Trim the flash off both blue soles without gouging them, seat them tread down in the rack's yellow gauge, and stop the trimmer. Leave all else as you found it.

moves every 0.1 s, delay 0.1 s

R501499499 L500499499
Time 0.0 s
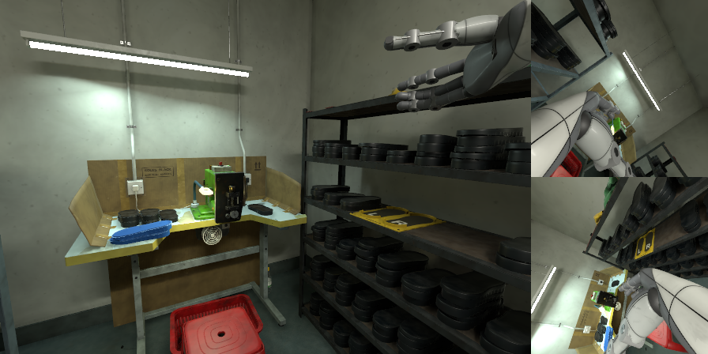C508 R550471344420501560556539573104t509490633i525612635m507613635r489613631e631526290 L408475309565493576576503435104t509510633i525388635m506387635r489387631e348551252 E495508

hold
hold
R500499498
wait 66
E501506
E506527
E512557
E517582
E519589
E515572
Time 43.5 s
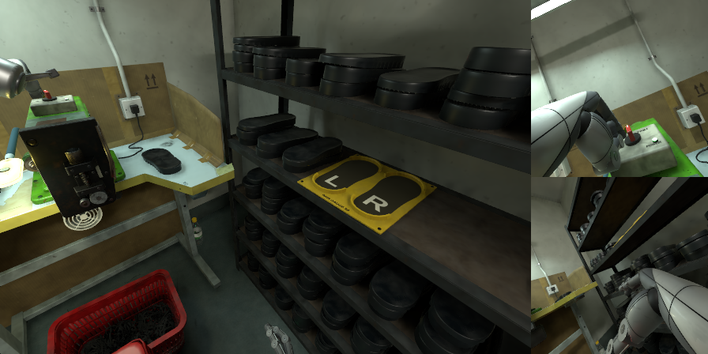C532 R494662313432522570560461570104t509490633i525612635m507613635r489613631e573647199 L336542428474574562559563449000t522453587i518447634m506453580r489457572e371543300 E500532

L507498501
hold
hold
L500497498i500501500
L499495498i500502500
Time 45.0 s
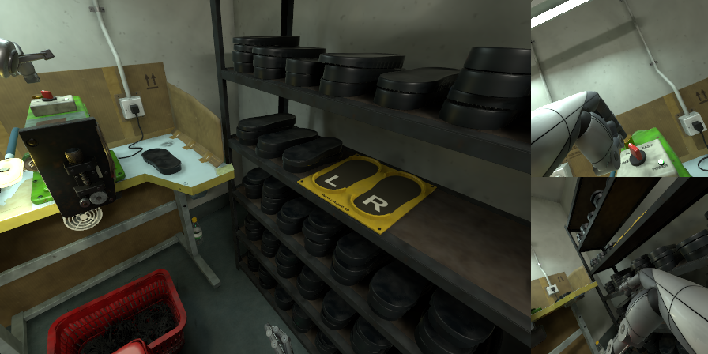C532 R494662313432521570560461570104t509490633i525612635m507613635r489613631e573647199 L337532429474575561559562449000t522453587i519448634m506453580r489457572e374538302 E500532

hold
hold
hold
hold
hold
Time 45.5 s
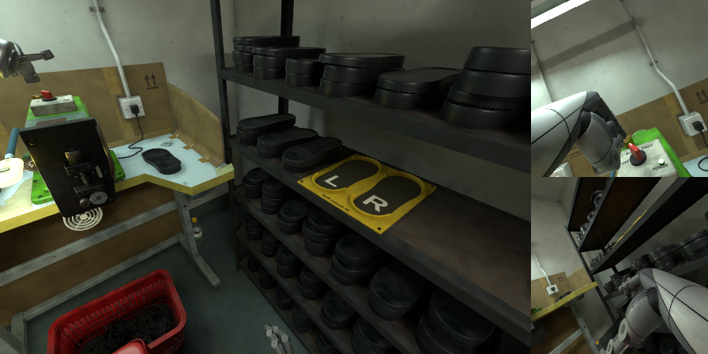C532 R494662313432521570560461570104t509490633i525612635m507613635r489613631e573647199 L337532429474575561559562449000t522453587i519448634m506453580r489457572e374538302 E500532

hold
hold
hold
hold
hold
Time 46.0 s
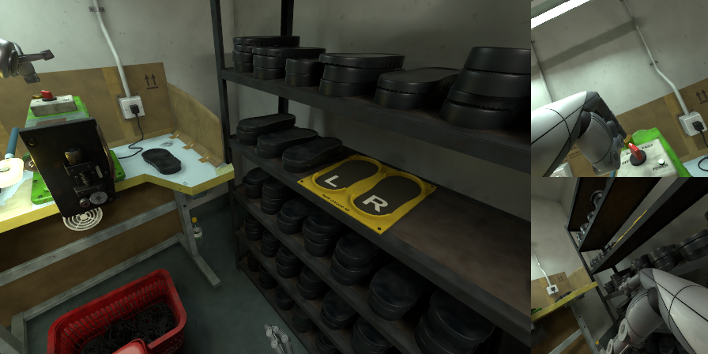C532 R494662313432521570560461570104t509490633i525612635m507613635r489613631e573647199 L337532429474575561559562449000t522453587i519448634m506453580r489457572e374538302 E500532

B501500502
B501500512
B500500527
B500500543
B500500556
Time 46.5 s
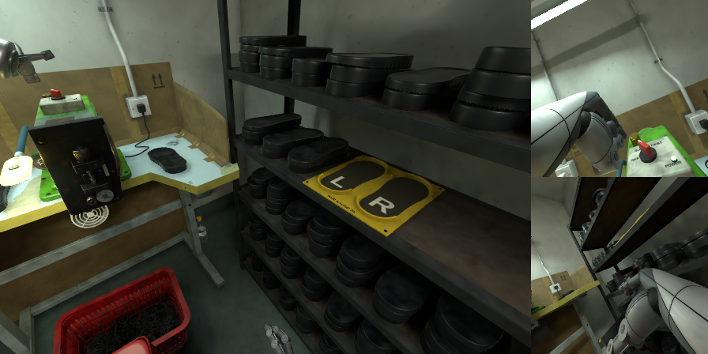C532 R493663313432522570560462570104t509490633i525612635m507613635r489613631e573647198 L337532429474575561559562449000t522453587i519448634m506453580r489457572e373538301 E500532

B500500566
B500500572
B500500574
B500500572
B500500566
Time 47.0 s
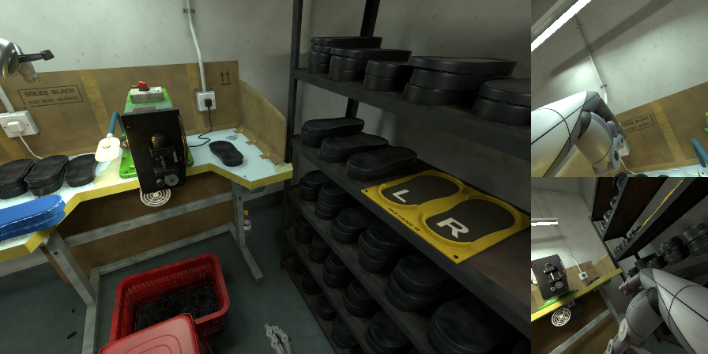C532 R494662313432521570560461570104t509490633i525612635m507613635r489613631e573647199 L337532429474575561559562449000t522453587i519448634m506453580r489457572e373538301 E500532

B500500557
B500500544
B500500529
hold
hold
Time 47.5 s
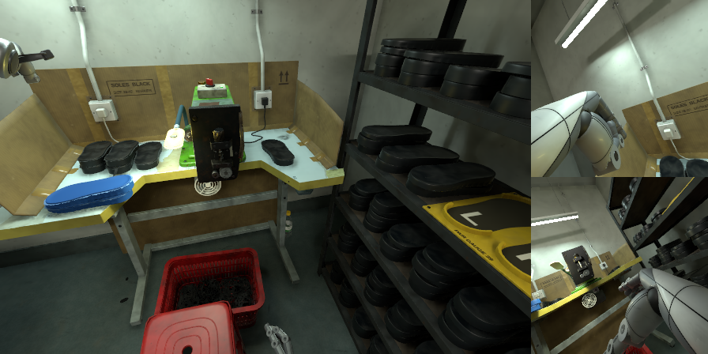C532 R494662313432521570560461570104t509490633i525612635m507613635r489613631e573647199 L337532429475575562559562449000t522453587i519448634m506453580r489457572e374538302 E500532

hold
hold
hold
hold
Li500503500
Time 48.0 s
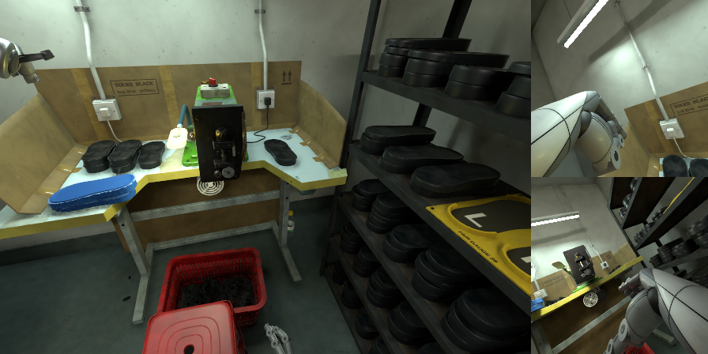C532 R494662313432521570560461570104t509490633i525612635m507613635r489613631e573647199 L337532429474575562559562449000t522453587i519448634m506453580r489457572e373538302 E500532

Lt499499508i500494502m500500504
Lt496506529i500473505m499498521
Lt491530545i502456504m499477544
Lt488555537i504450499m500442548
Lt490550517i504470497m501439531
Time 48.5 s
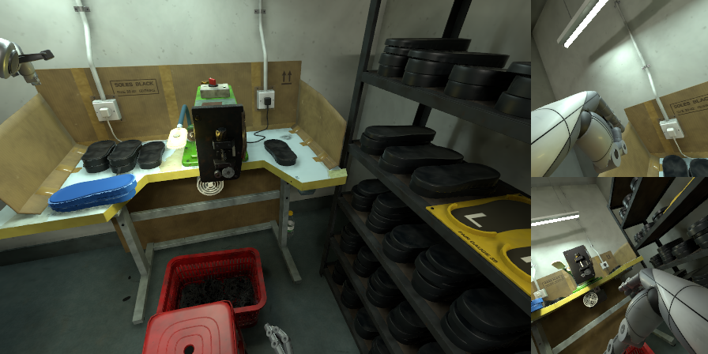C532 R494662313432521570560461570104t509490633i525612635m507613635r489613631e573647199 L337532429474575561559562449007t519459616i518423639m505450604r489457572e373538302 E500532

Lt495528502i506482496
Lt498511498m501483500
hold
hold
Li500498499
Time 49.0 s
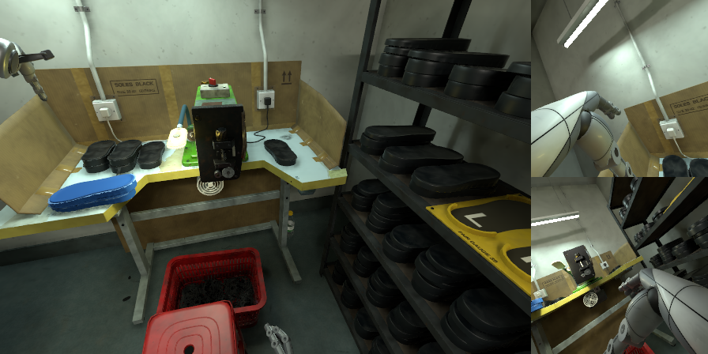C532 R494662313432521570560461570104t509490633i525612635m507613635r489613631e573647199 L337532429474575561559562449104t509510633i526390636m507388635r489457572e374538302 E500532

Rt499496498i500507497m500503498r500501500
Rt498486494i500517491m500512494r500507496
Rt497477487i500524483m500521486r500515491
Rt498476485i500521482m500520484r500523484
Ri500512488m500518484r500521482
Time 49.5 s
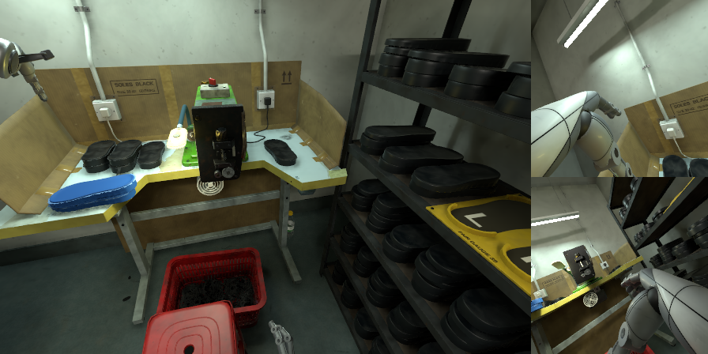C532 R494662313432521570560461570104t507477627i525628627m507624629r489620627e573647199 L337532429474575561559562449104t509510633i525392636m507388635r489457572e373538302 E500532

Ri500508492m500511490r500513488
Rt500496495i500504496r500507492
Rm500502498
Rr500502498
hold
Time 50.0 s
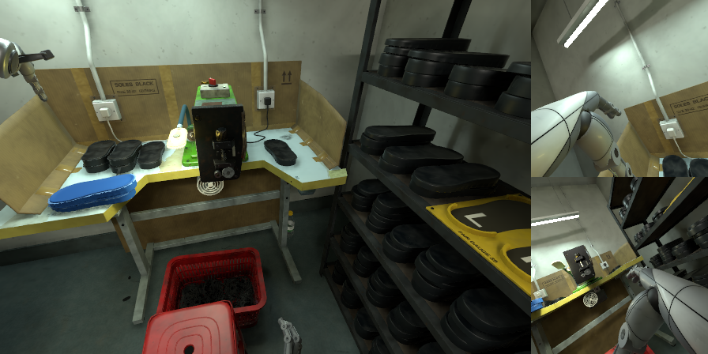C532 R494662313432521570560461570104t506461615i525642612m507642613r488642609e573647199 L337532429474575561559562449104t509510633i525392636m507388635r489457572e373538302 E500532

hold
hold
hold
hold
hold
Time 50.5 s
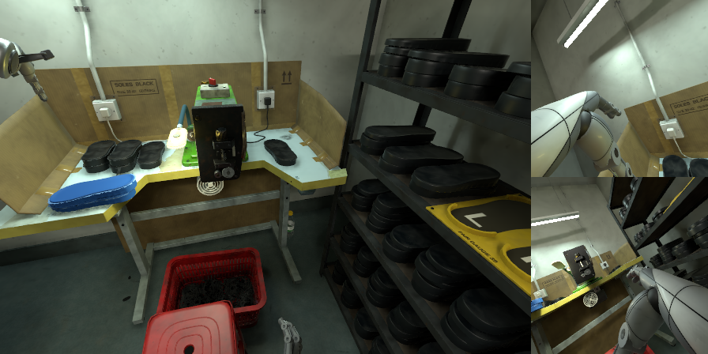C532 R494662313432521570560461570104t506461615i525642612m507643612r488643608e573647199 L337532429474575561559562449104t509510633i525392636m507388635r489457572e373538302 E500532

L503503498498500501500
L506510497494501502500
L509521495489502505500
L512532494484502507500
L516543492479503509500
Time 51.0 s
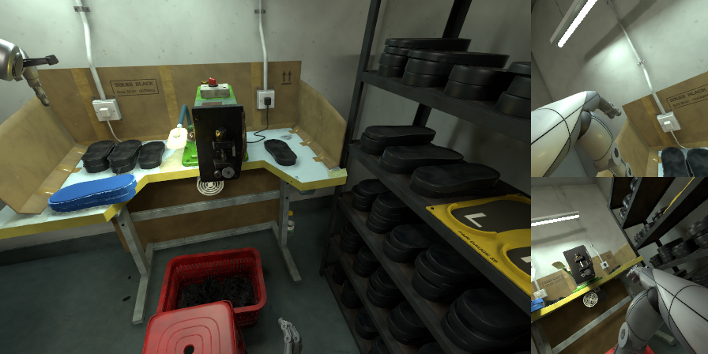C532 R494662313432521570560461570104t506461615i525642612m507643612r488643608e573647199 L339537428473578556556560443104t509510633i525392636m507387635r489457572e373539302 E500532

L519550492475503510500
L520553491473503511500
L520554491473504511500e512505512
L520555490473504511500e515505516
L519555490473503511500e520504519
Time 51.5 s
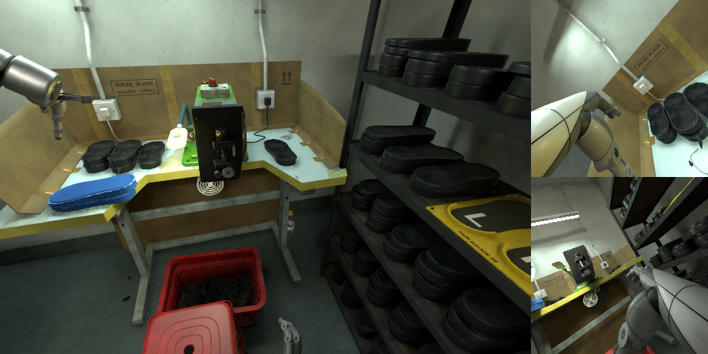C532 R494663313432521570560461570104t506461615i525642612m507643612r488643608e573647199 L347564423459589521543539419104t509510633i525392636m507387635r489457572e376542305 E500532

L519554491473503510500e525508522
L519551492476503509500e525512522
L513548494483502507500e521513516
L506541496492501504500e512513510
L502527497e505510504
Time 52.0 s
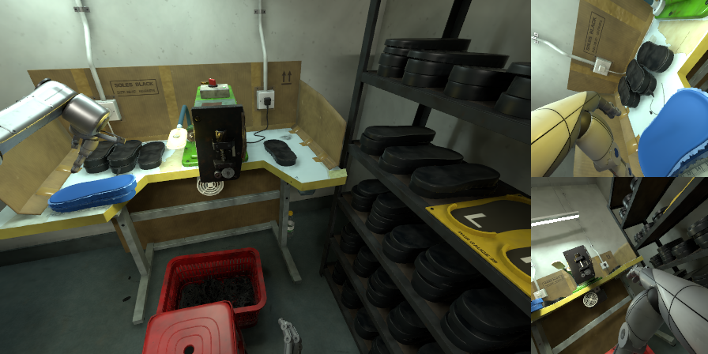C532 R494663313432521570560461570104t506461615i525642612m507643612r488643608e573647199 L355592417444582487534508406104t509510633i525392636m507387635r489457572e385547313 E500532

L502517498
L502506499
hold
hold
hold
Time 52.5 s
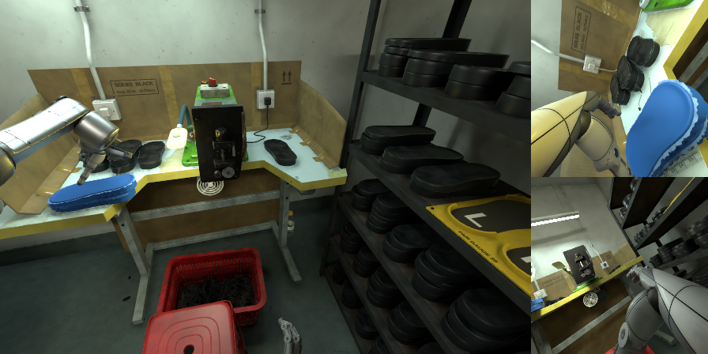C532 R494662313432521570560461570104t506461615i525642612m507643612r488643608e573647198 L355601417443581485534506406104t509510633i525392636m507387635r489457572e386550314 E500532

hold
hold
L500499498
L499498498
L500498498499500500500
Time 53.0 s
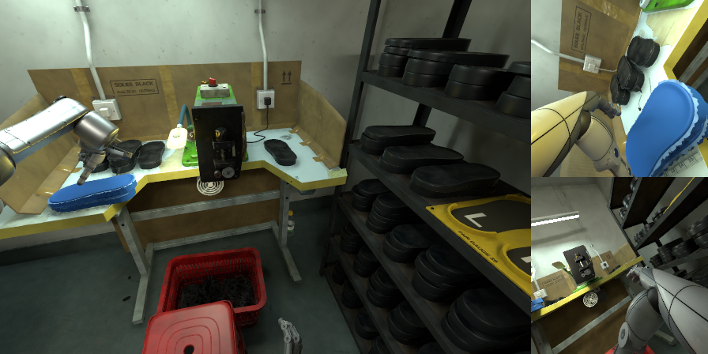C532 R494662313432521570560461570104t506461615i525642612m507643612r488643608e573647198 L355601417444581485534506406104t509510633i525392636m507387635r489457572e386550314 E500532

hold
L502499499500500500500
hold
hold
hold
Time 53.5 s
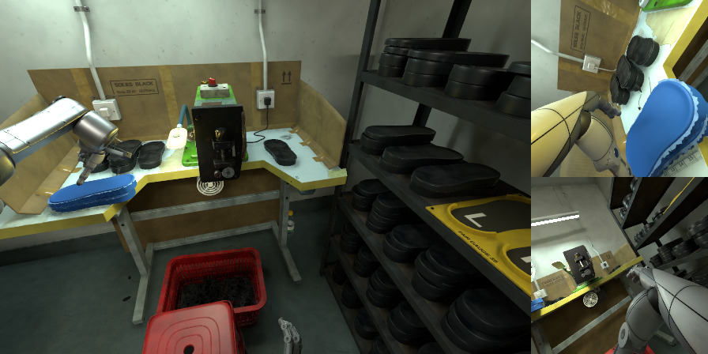C532 R494662313432521570560461570104t506461615i525642612m507643612r488643608e573647198 L355601417444581485534506406104t509510633i525392636m507387635r489457572e386550314 E500532

hold
hold
hold
hold
hold
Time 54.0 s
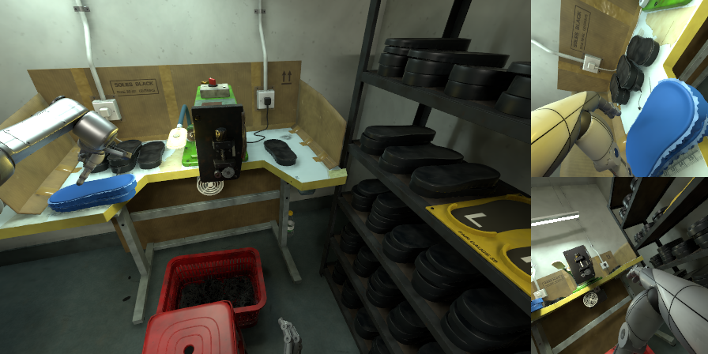C532 R494662313432521570560461570104t506461615i525642612m507643612r488643608e573647198 L355601417444581485534506406104t509510633i525392636m507387635r489457572e386550314 E500532

L500500499
L500504499500501500500
L500510499500502500500
L499514499500503500500
L498517499500503500500
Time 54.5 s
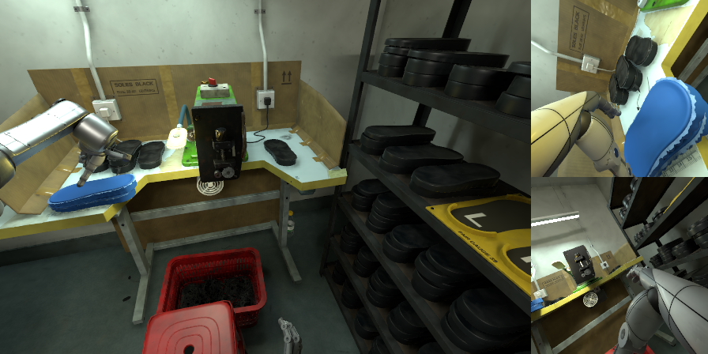C532 R494662313432521570560461570104t506461615i525642612m507643612r488643608e573647199 L354603417444581485533506406104t509510633i525392636m507387635r489457572e386551314 E500532

L498518499500503500500
L498517499
L499513498
L499511498
L499511498
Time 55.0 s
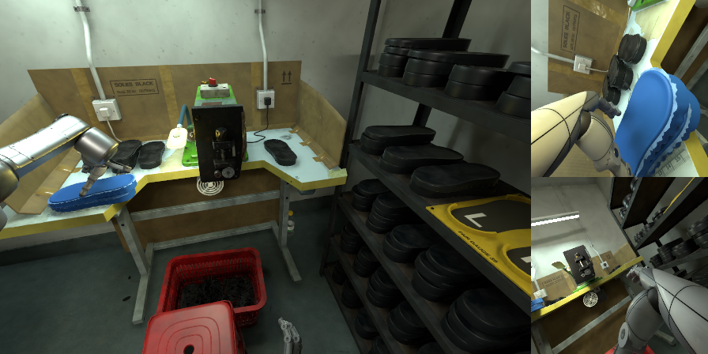C532 R494662313432522570560461570104t506461615i525642612m507643612r488643608e573647198 L353612417443581487529505404104t509510633i525392636m507387635r489457572e386555313 E500532

L499510499
L500507499i500495498
Li501494498
Li501494498
Li501494498
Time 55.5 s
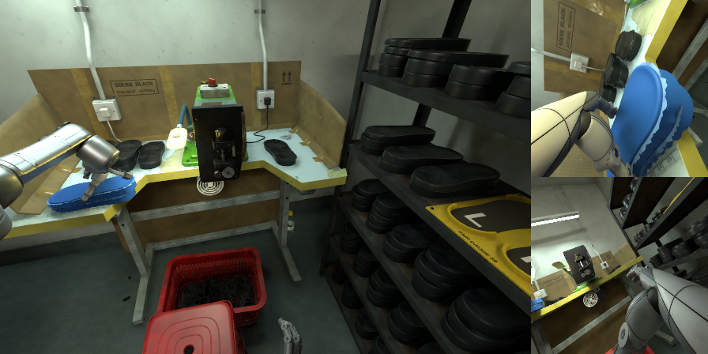C532 R494663313432521570560461570104t506461615i525642612m507643612r488643608e573647199 L352617417443581487529506405104t509510633i525391636m507387635r489457572e386558314 E500532

Li500497499
Li500499500
Lt501496501i500501500m500502500
Lt501493501i500504500m500506500
Li500506500
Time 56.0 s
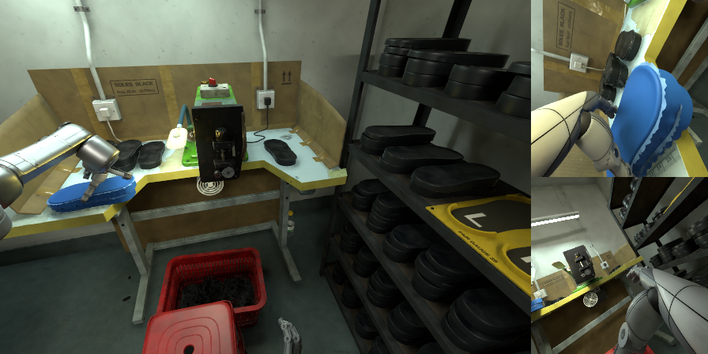C532 R494662313432521570560461570104t506461615i525642612m507643612r488643608e573647198 L352617417443581487529505404104t509510633i525388635m507388635r489457572e386558314 E500532

Lt500500501i500506500m500506500
Li500506500m500506500
Li500501500
Lt500491502i500504501r500500499
Lt501474503i500510502m500509501r500500497
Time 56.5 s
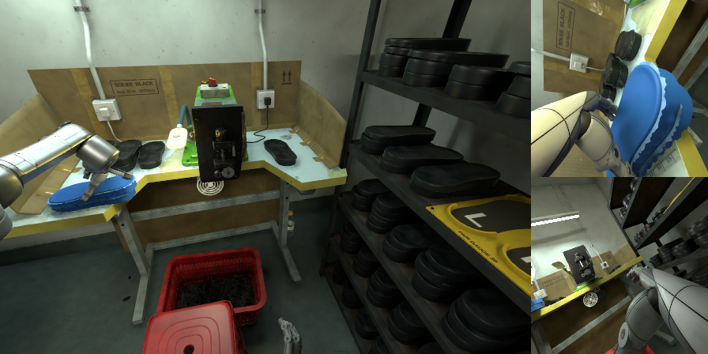C532 R494663313432521570560461570104t506461615i525642612m507643612r488643608e573647198 L352617417443581487529505404096t509508634i525396635m507396635r489457572e386558314 E500532

Lt502460501i499518502m500516500
Lt501459500i499520501m500519499r500500497
Lt501462499m500520498r500500497
Lt500464499i498521501r500500497
Lt500465499r500500497
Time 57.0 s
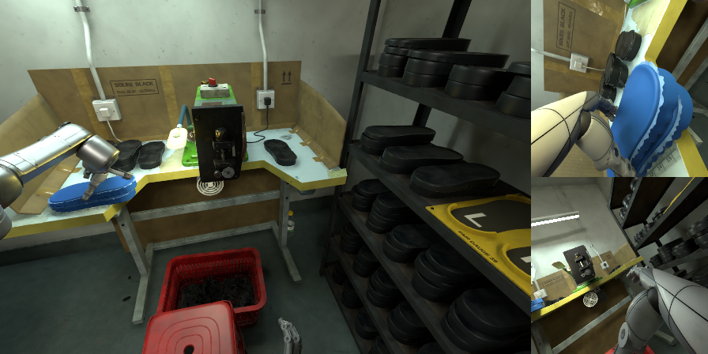C532 R494663313432521570560461570104t506461615i525642612m507643612r488643608e573647199 L352617417443581487529506404087t510501635i526398636m507397635r489457568e386558314 E500532

Lt500465499r500499497
Lt500464499i499519501r500499497
Lt500464499r500499497
L501497499t500464499r500499497
L501492499t500464499
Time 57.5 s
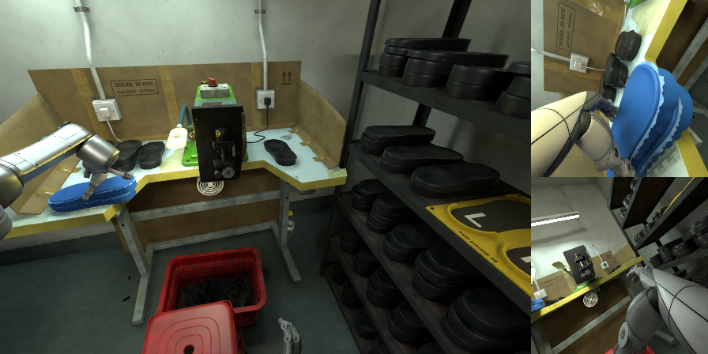C532 R494662313432521570560461570104t506461615i525642612m507643612r488643608e573647199 L352617417443581487529506404086t510500635i526399636m507399635r489455563e386558314 E500532

L501483499t500464499m499517499r500499499
L502470498502500499500t500464499r500498499
L505462497505501496500t500465499i498518500
L511464494511502490500t500465499
L519471492517503483500t499464499
